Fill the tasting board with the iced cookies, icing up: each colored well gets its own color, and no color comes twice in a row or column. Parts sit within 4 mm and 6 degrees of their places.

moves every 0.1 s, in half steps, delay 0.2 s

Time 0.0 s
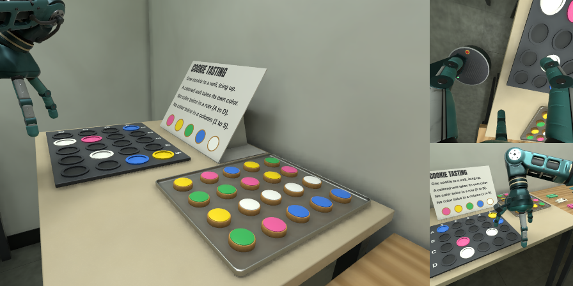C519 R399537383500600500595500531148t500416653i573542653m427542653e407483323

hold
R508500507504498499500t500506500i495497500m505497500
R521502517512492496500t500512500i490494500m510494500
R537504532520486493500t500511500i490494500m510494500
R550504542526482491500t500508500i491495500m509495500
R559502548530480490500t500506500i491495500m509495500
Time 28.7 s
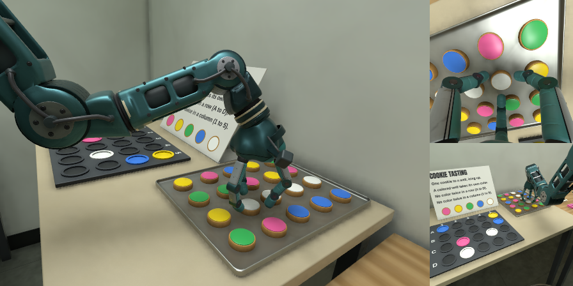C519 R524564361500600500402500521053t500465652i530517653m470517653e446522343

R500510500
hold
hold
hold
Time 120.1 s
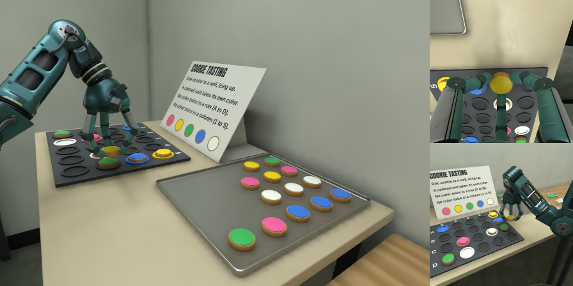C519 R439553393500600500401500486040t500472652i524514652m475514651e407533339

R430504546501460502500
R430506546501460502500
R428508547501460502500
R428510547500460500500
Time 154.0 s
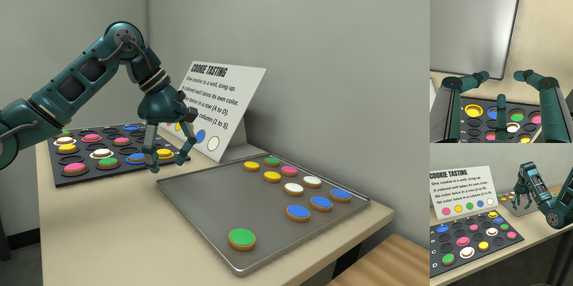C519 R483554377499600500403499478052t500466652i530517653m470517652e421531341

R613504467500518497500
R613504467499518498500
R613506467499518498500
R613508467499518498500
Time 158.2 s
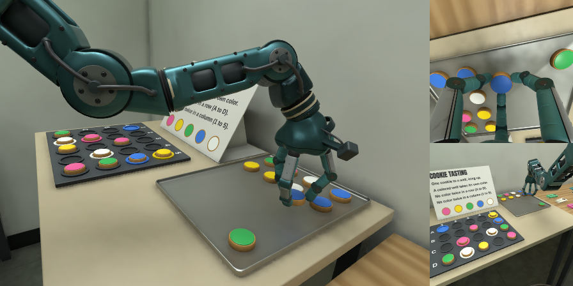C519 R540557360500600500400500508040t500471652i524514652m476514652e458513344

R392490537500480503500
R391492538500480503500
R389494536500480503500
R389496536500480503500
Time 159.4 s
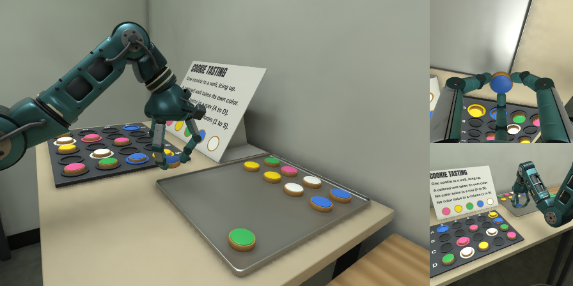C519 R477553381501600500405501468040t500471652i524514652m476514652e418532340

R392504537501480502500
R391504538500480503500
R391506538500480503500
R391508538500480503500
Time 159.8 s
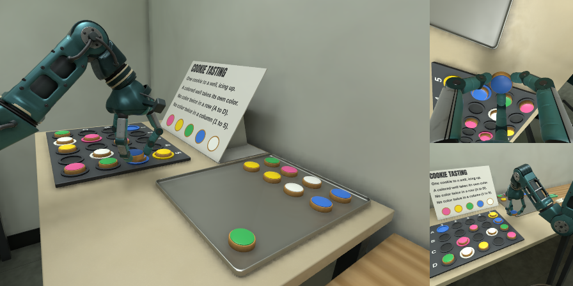C519 R452554389501600500411501454040t500471652i524514652m476514652e407533334

R392512537501480502500
R393514538501480502500
R403518534500482503500i491493496m508494497
R415520530500484503500i491493496m508494497
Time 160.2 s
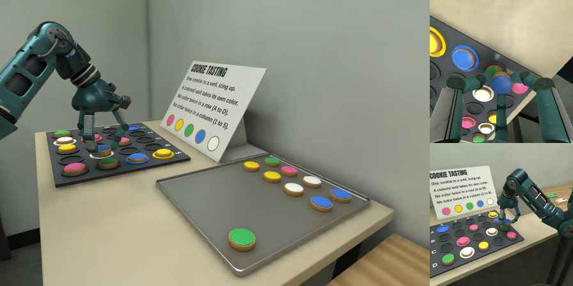C519 R430555397501600500419501441040t500471652i524514652m476514652e405534332

R433524524501488502500i491493496m508494496
R451524518501490502500i491493496m508494496
R470522510i491493496m508494496
R486518505i491493496m508494497
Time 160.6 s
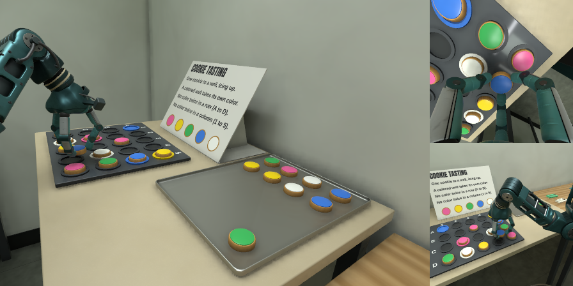C519 R415559402501600500425501434040t500471652i524514652m476514652e404534333

R497512502i491493496m508494497
Ri491493496m508494497
Ri491493496m508494497
Ri491493496m508494497
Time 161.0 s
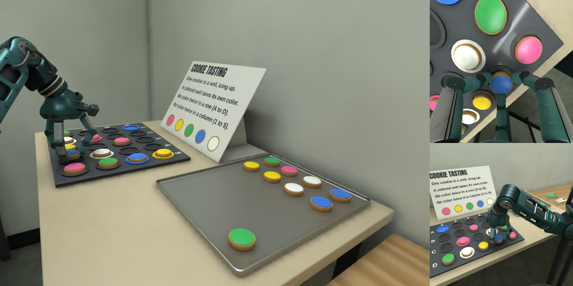C519 R411563403500600500427500432040t500471652i524514652m476514651e404534332

Ri491493496m508494497
Ri491493496m508494497
Ri491493496m508494497
Ri491493496m508494497
Ri491493496m508494497
R499500498i491493496m508493497
R500502497i491493496m508493497
R500506497i491493497m508493497
R502510499t500506498i493494497m506495497
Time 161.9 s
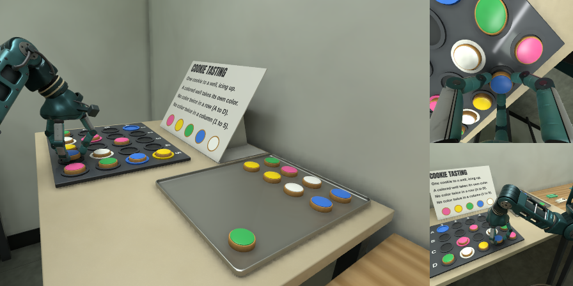C519 R411563403500600500427500432040t500471652i524514652m476514652e404534332

Rt500502499i498498499m502498499
R500502500t500499500i501500500m499500500
Rt500499500
Rt500498500i502501500m499501500
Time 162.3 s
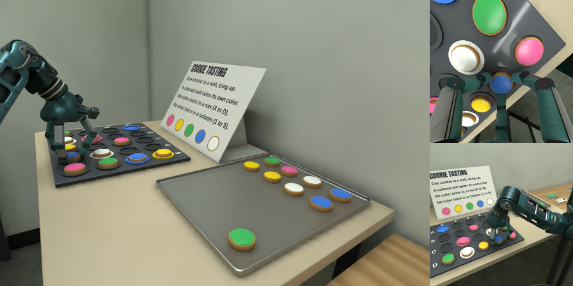C519 R411564403500600500427500432042t500470652i525514652m475514652e404534331

Ri502501500m498501500
Rt500499500
hold
Rt500499500i502501500m497502500
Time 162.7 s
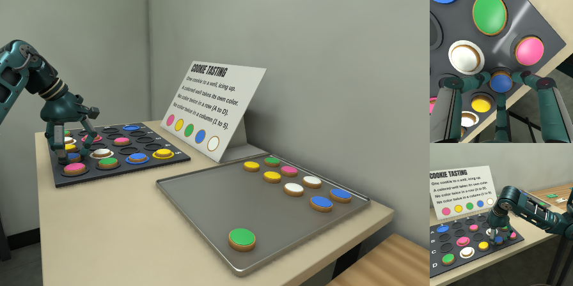C519 R411564403500600500427500432045t500468652i527515652m474515652e404534331

R500496500
R500492500t500499500i502501500
R500484500t500498500i502501500
R502476499m499501500
R516470491500506500500m499501501
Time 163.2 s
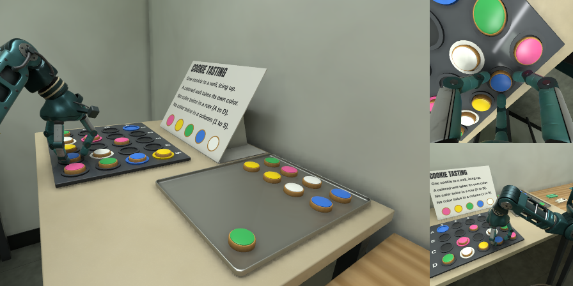C519 R411563403500600500427500432050t500467652i529516652m471517652e404534331

R534470479500514500500
R558474464500524500500
R576480452499532498500
R586486447499538498500
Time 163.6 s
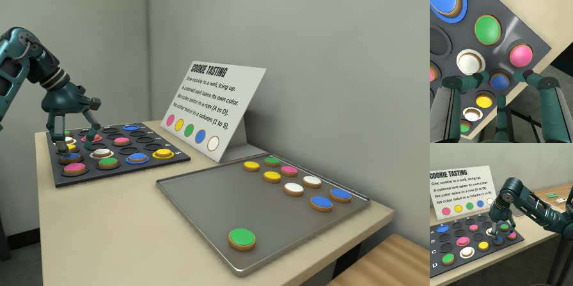C519 R417557399500600501421500439053t500466652i530517652m470518652e405534332

R587490446500538500500
R589492445500538500500
R589494445499538498500
R589496445499538498500
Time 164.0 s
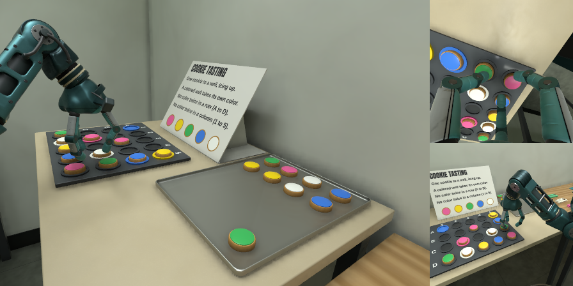C519 R435554388499600501408500462053t500466652i530517652m470518653e404534328

R589498445499538498500
R589500445499538498500
R589500445499538498500
R590502444499538498500
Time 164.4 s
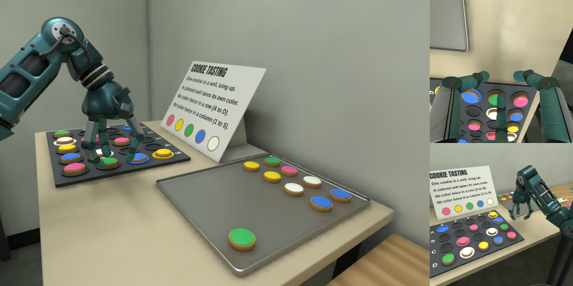C519 R453554377499600501401499488053t500466652i530517652m470518653e405534330

R592502445498538497500
R592502445498538497500
R590502447499538498500
R590504447499538498500
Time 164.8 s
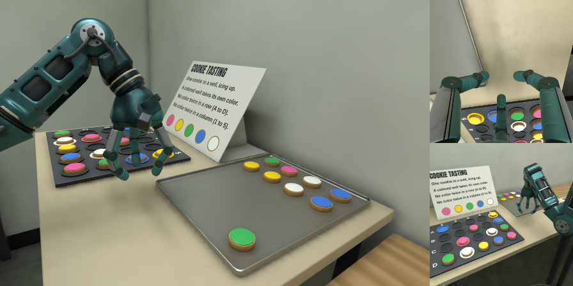C519 R471554365500600500401499515053t500466652i530517652m470518653e411533334

R589506445499538498500
R589506445499538498500
R592506445499538498500
R592508445499538498500
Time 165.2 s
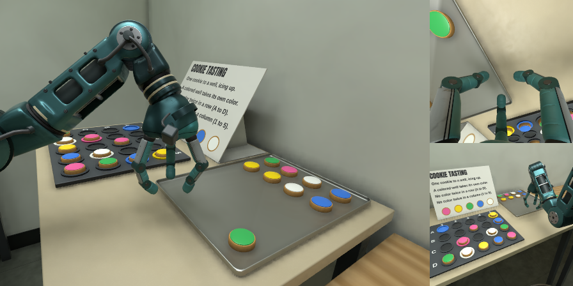C519 R489555354499600501409499541053t500466652i530517652m470518653e422531337

R587510446499538498500
R581510451499534498500
R571510458499530498500
R556512465499524498500
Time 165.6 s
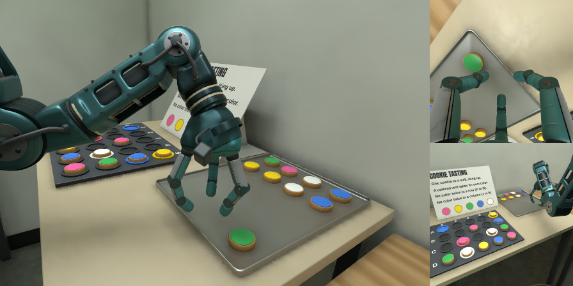C519 R507557343499600501422499563053t500466652i530517652m470518653e436527338

R544512472499520498500
R528512481499512498500
R518508491499508498500
R508506497
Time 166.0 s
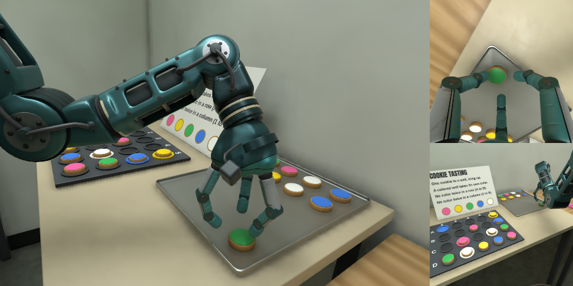C519 R517559337499600500432499573053t500466652i530517652m470518653e444524337

hold
hold
hold
hold
R500516500
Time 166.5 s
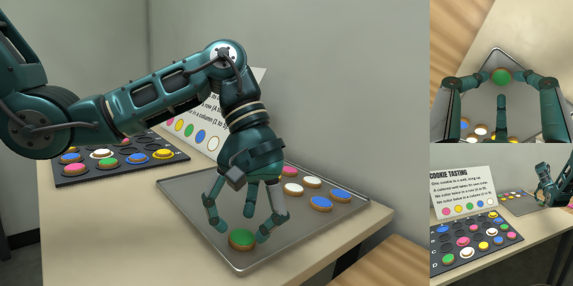C519 R518560337500600500433500575053t500466652i530517652m470518653e445523337

R498530501
R498532501
R500522500t500502501i498499501m503499500
R500514500t500504501i496498501m504497500
Rt500504500i496498500m504497500
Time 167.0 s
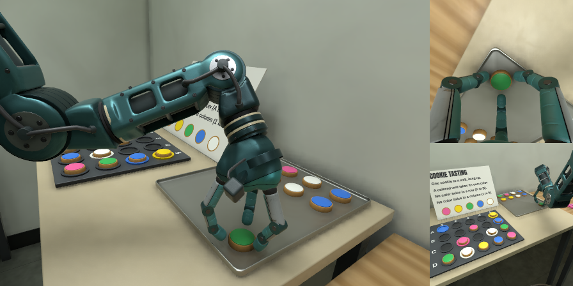C519 R518565337500600500433500575052t500466652i530517652m470517653e443524337

R500502500i498499500m502499500
Rt500505498i495497498m505497498
Rt500502500i498499500m502499500
R500498500t500502500i497498499m503498499
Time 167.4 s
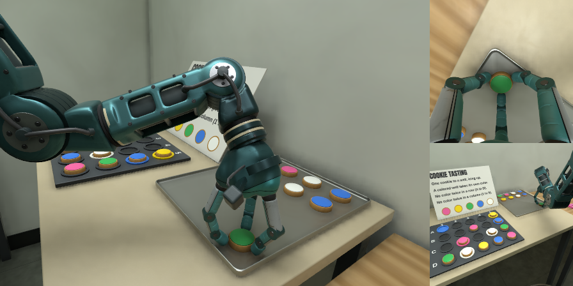C519 R518567337500600500433500575043t500470652i526515652m474515652e443524337

R500490500t500505499i493496498m507496498
R500478500t500508497i489493496m511493496
R500468500t500508497
R500462500i490494496
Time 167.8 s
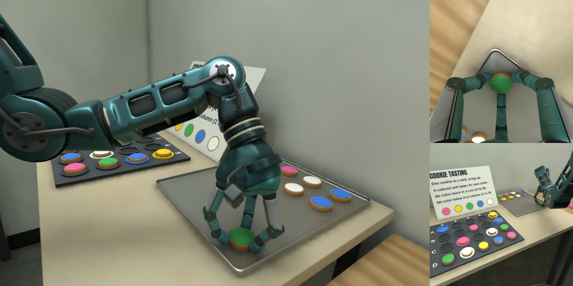C519 R518565337500600500433500575040t500472652i524514652m475514652e444524337

R500458500
R500456500
R500464500
R500474500
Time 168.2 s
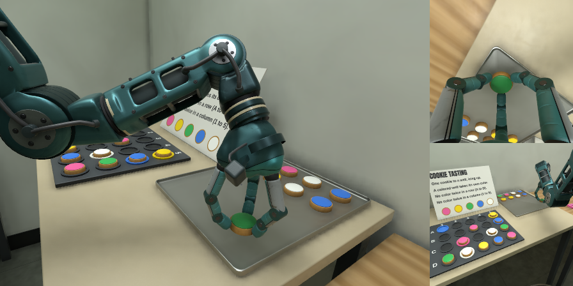C519 R518556337500600500433500575040t500472652i524514652m475514652e446523338

R500486500
hold
hold
hold
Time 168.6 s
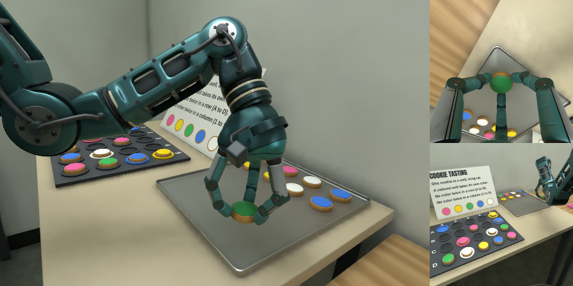C519 R518553337500600500433500575040t500472652i524514652m475514652e447522338

B500500502
B500500510
B500500521
R498500501 B500500533
B500500544
R498500504 B500500554
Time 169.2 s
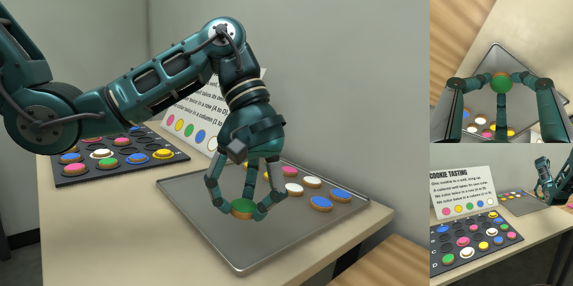C519 R517553342500600500431500572040t500472652i524514652m475514652e446522341

B500500562
B500500569
B500500576
R500500500500498500500 B500500581
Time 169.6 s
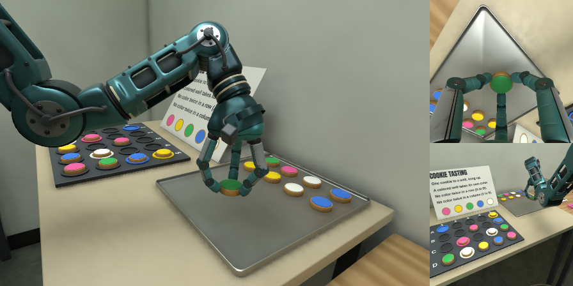C519 R511553361500600500420500560040t500472652i524514652m475514652e440522350

B500500583
R498500501 B500500585
B500500585
B500500582
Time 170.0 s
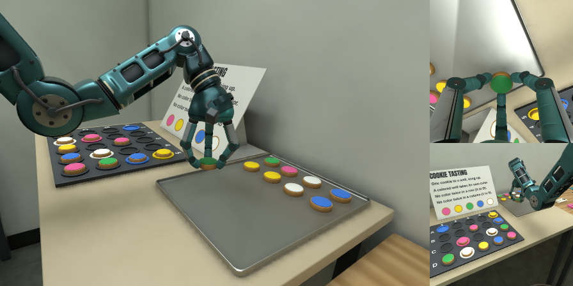C519 R499553384500600500409500542040t500472652i524514652m475514652e434522358

B500500578
B500500574
B500500568
B500500559
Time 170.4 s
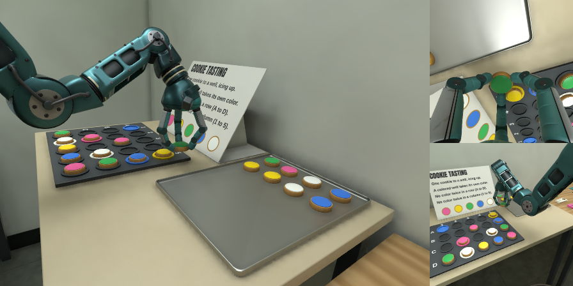C519 R477553410500600500402500518040t500472652i524514652m475514652e420522368

R502498499 B500500550
B500500539
B500500529
R502500499 B500500517
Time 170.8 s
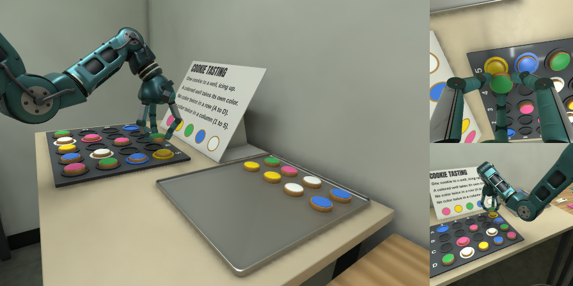C519 R462553422500600500400500503040t500472652i524514652m475514652e413522371

R503500498
R503500498500502500500
hold
hold
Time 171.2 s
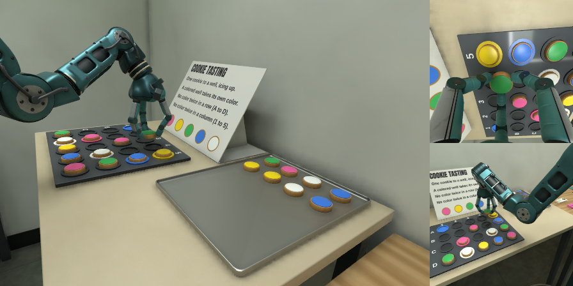C519 R456553426500600500400500497040t500472652i524514652m475514652e410522373

hold
R493492500500496500500
R484488499500492500500
R470494497500484500500
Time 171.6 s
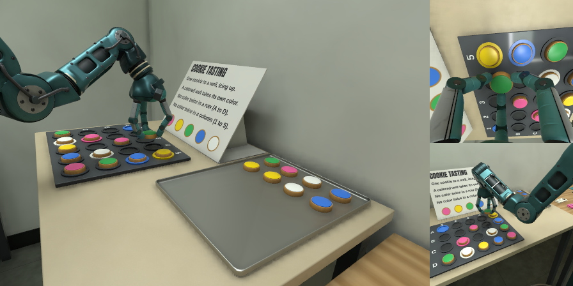C519 R456552426500600500400500497040t500472652i524514652m475514652e410522373

R458508497500478500500
R450524498500474500500
R450534498500472500500
R456540498501476502500
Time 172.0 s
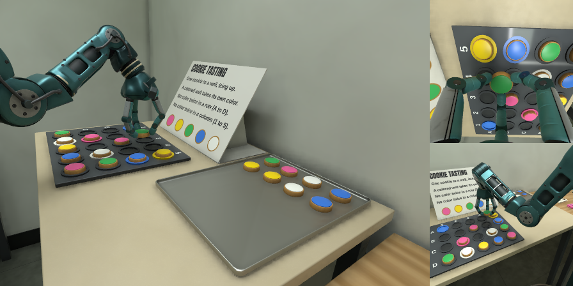C519 R449553425500600500401500483040t500472652i524514652m475514652e405525369

R467540500501482502500
R482532499500490500500
R492522499500496500500
hold
